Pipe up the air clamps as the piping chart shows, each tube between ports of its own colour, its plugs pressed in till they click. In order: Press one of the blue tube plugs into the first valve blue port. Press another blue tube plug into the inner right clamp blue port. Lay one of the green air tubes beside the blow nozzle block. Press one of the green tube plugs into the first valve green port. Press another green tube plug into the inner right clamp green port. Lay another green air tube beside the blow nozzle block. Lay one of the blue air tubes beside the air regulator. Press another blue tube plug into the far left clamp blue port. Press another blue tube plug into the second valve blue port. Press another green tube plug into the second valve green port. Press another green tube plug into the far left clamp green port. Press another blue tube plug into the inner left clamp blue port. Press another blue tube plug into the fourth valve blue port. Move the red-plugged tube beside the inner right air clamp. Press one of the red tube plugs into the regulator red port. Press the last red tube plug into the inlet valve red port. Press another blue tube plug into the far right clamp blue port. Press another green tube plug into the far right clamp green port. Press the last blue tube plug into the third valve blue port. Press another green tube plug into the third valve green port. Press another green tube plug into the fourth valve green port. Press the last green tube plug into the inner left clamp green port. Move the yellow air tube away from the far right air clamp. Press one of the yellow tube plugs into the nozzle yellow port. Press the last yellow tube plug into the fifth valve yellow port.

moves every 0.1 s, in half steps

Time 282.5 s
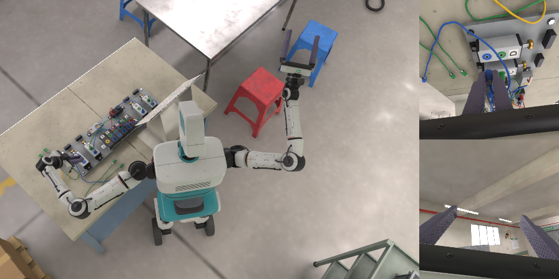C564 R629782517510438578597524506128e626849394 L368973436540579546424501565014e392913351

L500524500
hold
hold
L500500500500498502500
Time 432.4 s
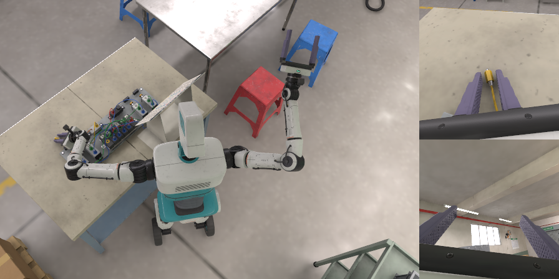C564 R629782517510438578597524506128e626850395 L320997477427564524531500595028e379914398

hold
hold
hold
L500506500500500498472
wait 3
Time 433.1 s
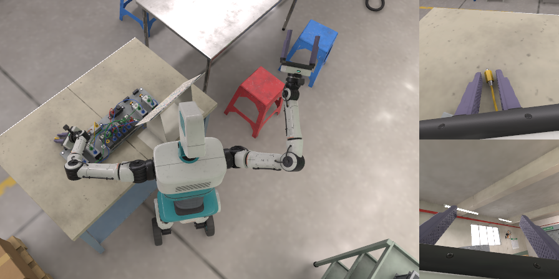C564 R629783517510438578597524506128e626850395 L320997477427564523530500595025e379914398

hold
hold
hold
hold
L500490500500500496500
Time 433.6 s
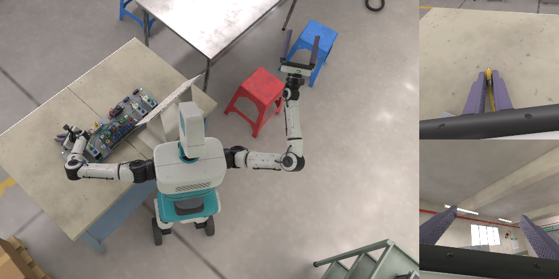C564 R629783517510438578597524506128e626850395 L320997477427564524530500595014e379914398

L500460500501498494500
L496432499504492483500
L498426496506484469500
L502418500511482458500
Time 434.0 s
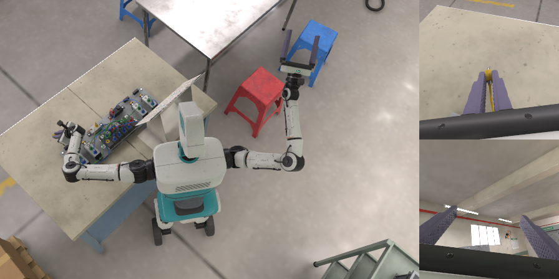C564 R629782517510438577597524506128e626850395 L320986477435573521524494597013e378909394

L504404501513484458500
L512394499515488460500
L524390497515490460500
L547398490517490460500
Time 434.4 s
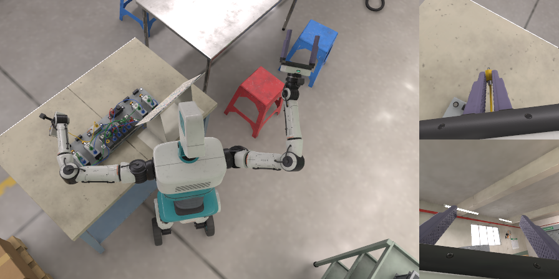C564 R629782517510438577597524506128e626850395 L323963477457587525510477597012e378904390

L574414483517490462500
L598434478516492464500
L614454474512492466500
L620474473510492467500
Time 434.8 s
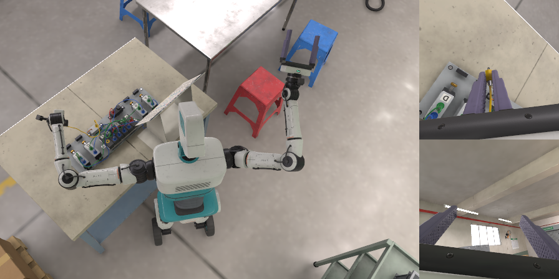C564 R629782517510438577597524506128e626850395 L343947472480592534496465593012e379900379

L624488473508492465500e512492448
L626502472505490461500e513498456
L624516477505486455500e513500460
L615536482502482451500
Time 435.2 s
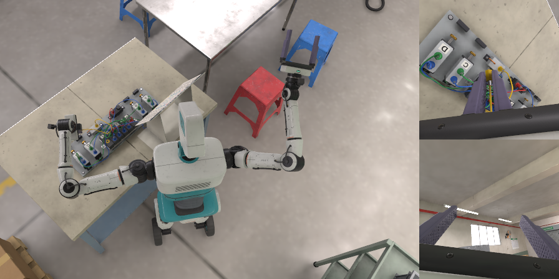C564 R629782517510438578597524506128e626850395 L369946467503592538478463590012e382898368

L601556488502478449500
L588572493499472446500
L574576499499464444500
L559572507495458444500
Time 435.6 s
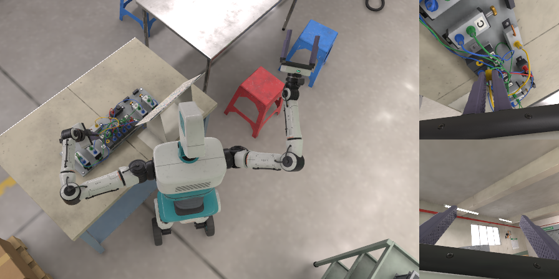C564 R629782518510438578597523506128e626850395 L389960465530585543447478582012e385897363

L542562513491454447500
L528552517491462461500
L520546518496480482500
L514532514500494496500
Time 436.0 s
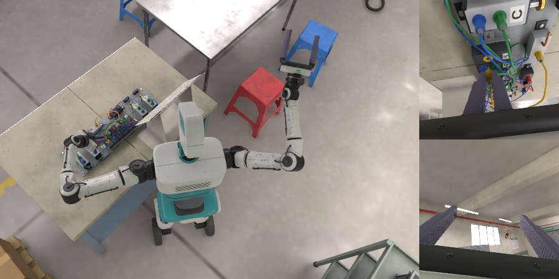C564 R629782518510438578597523506128e626850395 L396972469542577548425500566012e383898366

L507514507
hold
hold
L500514500
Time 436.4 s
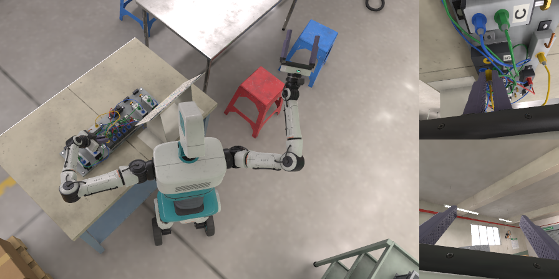C564 R629782517510438578597524506128e626850395 L397974470541577548424500565012e383898367

L498526502
L492522503
L484512502
L478506503
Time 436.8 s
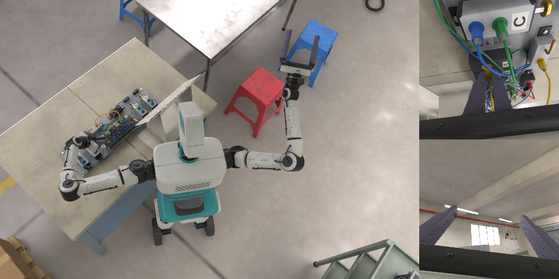C564 R629782518510438578597524506128e626850395 L395978470542577548424500566012e382899369

L474502505
L478500505
hold
L518494496
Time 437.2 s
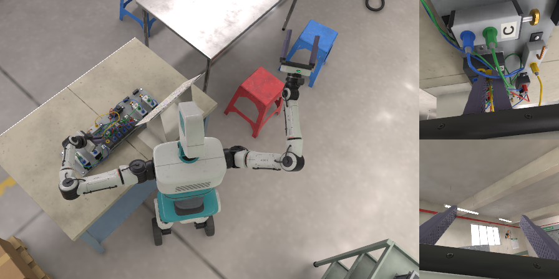C564 R629782518510438578597523506128e626850395 L391978471542577548424500566012e382899370

L537490493
L530492494
hold
hold
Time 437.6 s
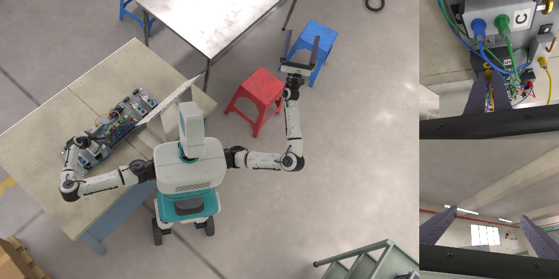C564 R629782517510438578597524506128e626850395 L397977470541577548424499565012e382898368

hold
hold
L502504502
L502506502
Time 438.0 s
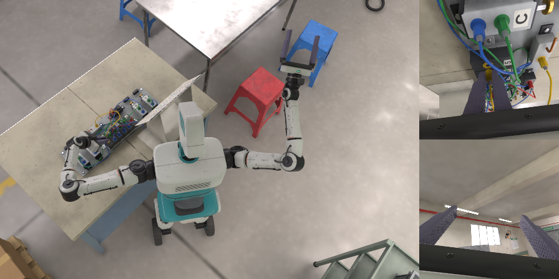C564 R629782517510438578597524506128e626850395 L397977470541577548424500566012e382899368

L502510500
L500514500
L498516500
L500516500498500502500
